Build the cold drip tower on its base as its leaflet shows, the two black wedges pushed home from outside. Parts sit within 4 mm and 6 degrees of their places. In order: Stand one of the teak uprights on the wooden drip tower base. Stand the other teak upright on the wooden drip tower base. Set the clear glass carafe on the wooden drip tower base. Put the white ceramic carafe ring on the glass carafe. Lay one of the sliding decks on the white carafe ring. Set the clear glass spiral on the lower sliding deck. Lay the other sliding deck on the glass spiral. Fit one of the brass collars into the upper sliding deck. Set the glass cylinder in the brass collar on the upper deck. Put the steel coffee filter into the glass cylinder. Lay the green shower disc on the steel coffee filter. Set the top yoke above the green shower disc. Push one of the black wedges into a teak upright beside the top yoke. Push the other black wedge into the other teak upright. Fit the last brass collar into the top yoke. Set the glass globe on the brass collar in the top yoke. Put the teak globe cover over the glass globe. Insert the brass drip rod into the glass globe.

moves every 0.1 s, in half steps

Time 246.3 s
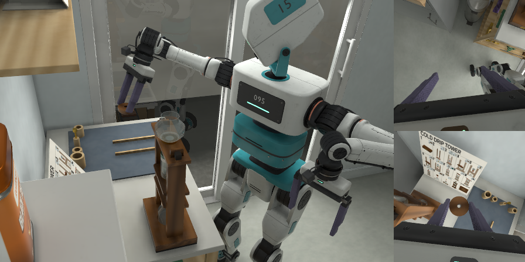C533 R440667538466591475440500580056e466639623 L594698440500600500430500572128e667645449

R544430432500480500500
R547432432500480500500
R550436432500480500500
R554440430499480501500e508454434
R558444429497480500500e512454436
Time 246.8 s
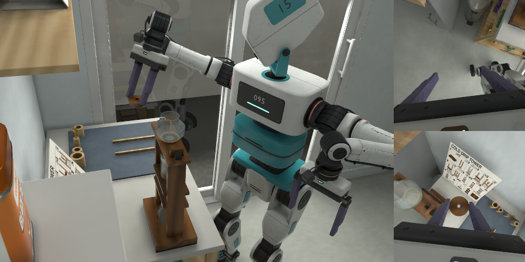C533 R456647518472591469424499565056e465627603 L594698440500600500430500572128e667645449

R562448427497482500500e516458434
R565456427497482500500e519462431
R570464428499482501500e522468434
R574470429497482500500e523472438
R573480431497484500500e525476439
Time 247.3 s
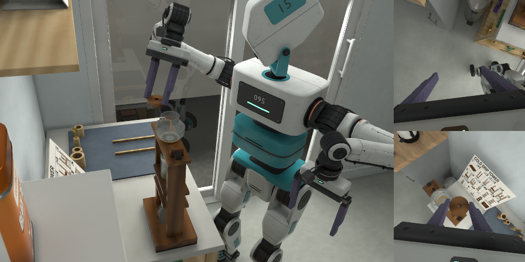C533 R475636498478590463414500551056e471617585 L594698440500600500430500572128e667645449

R566490435497486500500e525482445
R548502449497490500500
R526508465
R510508482
R503504494500500500500
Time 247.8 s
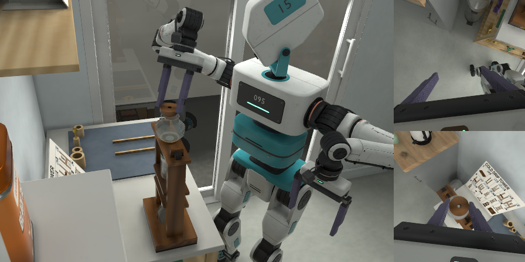C533 R484637487480590461411500547056e475615574 L594698440500600500430500572128e667645449

R500500500
hold
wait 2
R501504501
R501510501
R501514501
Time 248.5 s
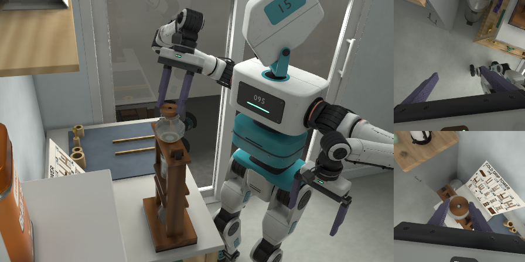C533 R484638488479590461411500546056e475615574 L594698440500600500430500572128e667645449

R501514501
R500514500
R500514500
R500508500
hold
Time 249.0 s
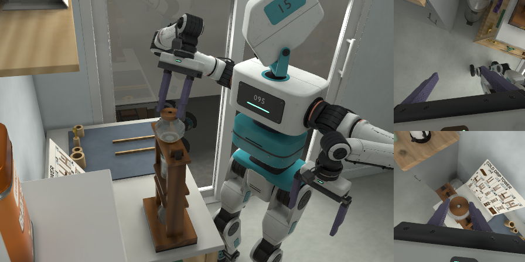C533 R484641488479590461411500546056e473617575 L594698440500600500430500572128e667645449

hold
R500500500500498500516
hold
R500500500500500500500
hold
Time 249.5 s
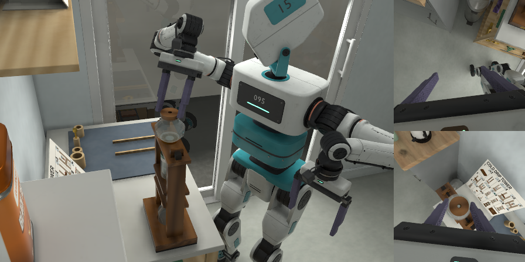C533 R484641488480590461411500546072e473617575 L594698440500600500430500572128e667645449

hold
hold
R501492501
R503480503
R502470504
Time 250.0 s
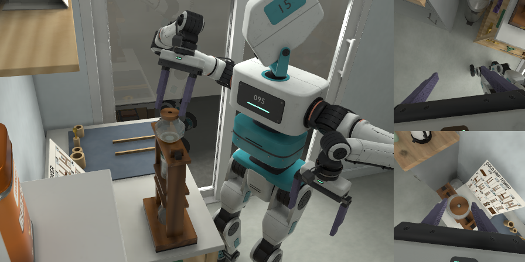C533 R485639488480590461411500546072e474616575 L594698440500600500430500572128e667645449

R503466505
R502474504
R501488501
hold
R500500500
hold
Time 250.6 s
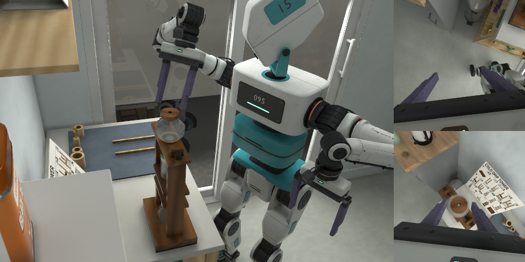C533 R485634489480590461411500546072e476614574 L594698440500600500430500572128e667645449

R491498508500500500462
R474496523
R457500542499504501500e481506545
R441508563497506506500
R433514575498508509500
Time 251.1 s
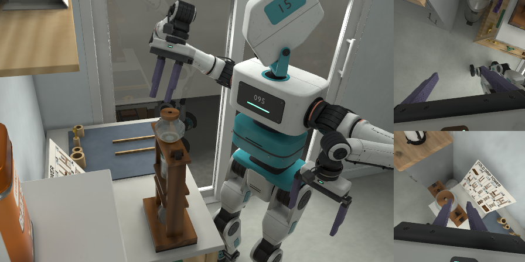C533 R474635500476588460413498549034e472616584 L594698440500600500430500572128e667645449

R429522579498512509500
R429528579498514509500
R429534576498514509500e484534585
R431538575498516509500
R430542572498516509500
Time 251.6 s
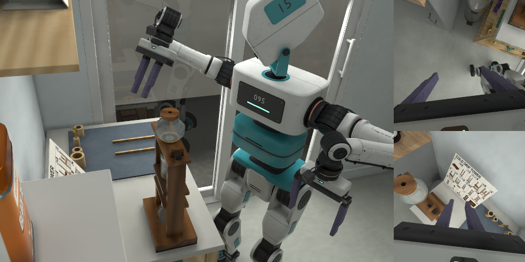C533 R457642519464585461420493559034e466626606 L594698440500600500430500572128e667645449

R430548569496518507500
R430552566497518506500
R431554565496520504500
R433558563496520504500
R434560562496520504500
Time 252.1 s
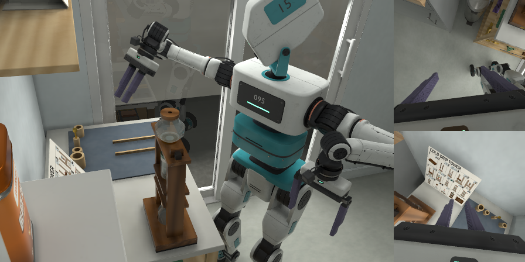C533 R436659539452581466433492574034e467640626 L594698440500600500430500572128e667645449

R434560562497520506500
R433558563497522506500
R433558563495522506500
R434560562495522506500
R436560563496522504500
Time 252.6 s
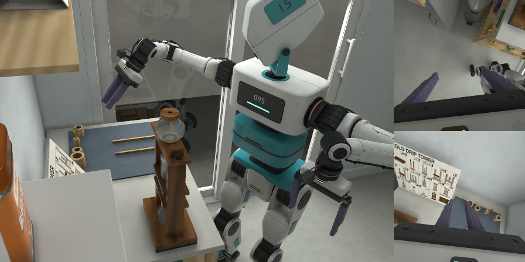C533 R419674555443577473448492585034e474649641 L594698440500600500430500572128e667645449

R434560562496520504500
R433560563495520506500
R434558565495522506500
R436560563495522506500
R434560562495520506500
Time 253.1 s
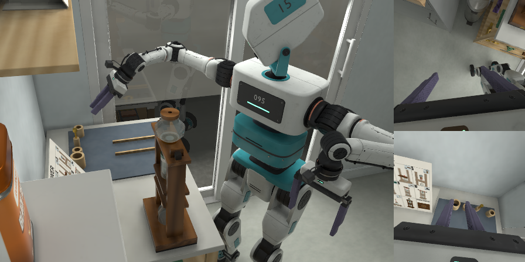C533 R401690572434573482467494594034e480653650 L594698440500600500430500572128e667645449

R436560563496520504500
R434558565496522504500
R434560565495522506500
R436560563495520506500
R436560563495520506500
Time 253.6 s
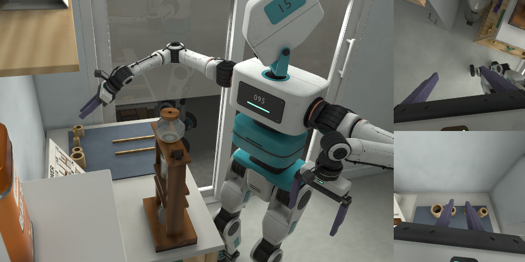C533 R381709592428569493488498599034e481654651 L594698440500600500430500572128e667645449

R438560557496520504500
R445562553497518506500
R461560538499512504500
R480550520499506501500
R493532505499502501500
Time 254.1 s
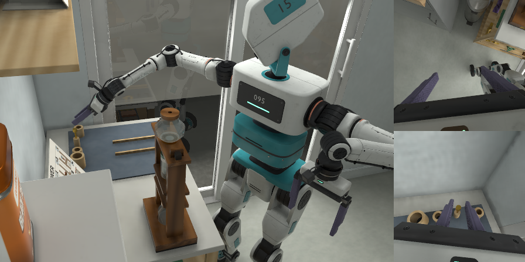C533 R370724603426567500499499600034e477657647 L594698440500600500430500572128e667645449

R497514500
hold
hold
R501500499
R500506500
R497520500500502500500
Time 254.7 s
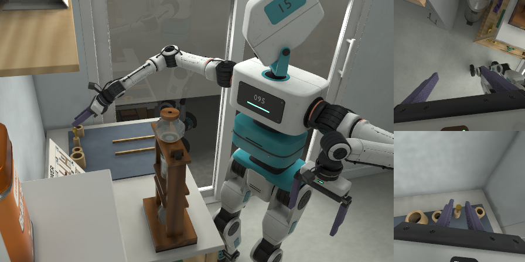C533 R370726603426567500500500600034e477657646 L594698440500600500430500572128e667645449

R494532500
R492536500
R490532502
R492526500
R494520500
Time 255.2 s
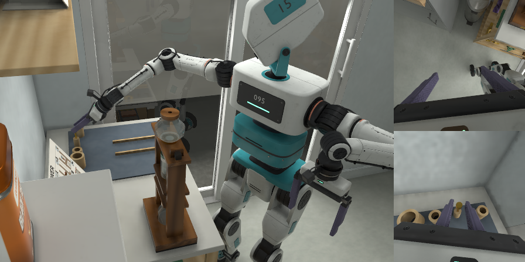C533 R368735603426567500500500600034e474659642 L594698440500600500430500572128e667645449

hold
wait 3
R500500500500500500466
hold
hold
hold
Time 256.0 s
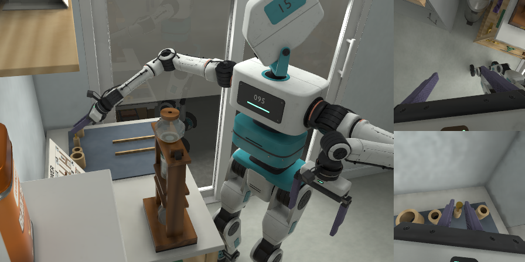C533 R368735603426567500500500600030e474660642 L594698440500600500430500572128e667645449

hold
hold
R500496500
R500478500
R500454500
R501432499
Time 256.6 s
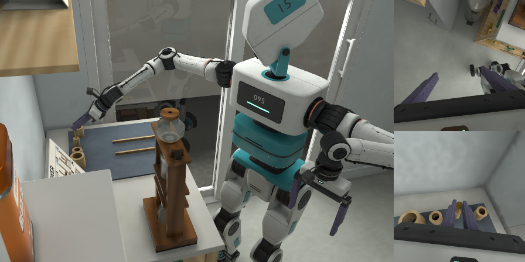C533 R368732603426567500500500600018e475658643 L594698440500600500430500572128e667645449

R504416496
R516412482500496500500
R531416466500492500500
R544424451500490500500
R553430440500488500500
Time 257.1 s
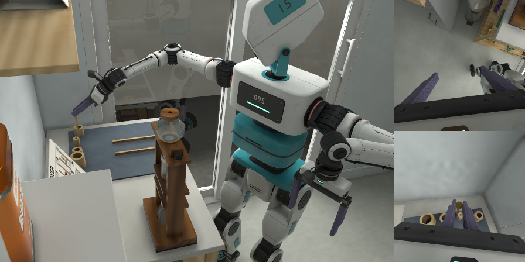C533 R374708596426567497495500600018e479655649 L594698440500600500430500572128e667645449

R559432437500486500500
R559432437499486499500
R559434434499484499500
R559434434500484500500
R560432436500486500500
